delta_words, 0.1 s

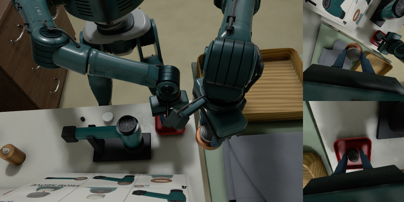R -2 689 386, 0 100 0, -99 0 -16, 37. L 83 455 222, 0 100 1, -29 -1 96, 43. Base. Camera 710, -8 83 56, 100 9 0

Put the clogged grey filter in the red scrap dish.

R right 0 open 9 L right 0 close 10 B500500500
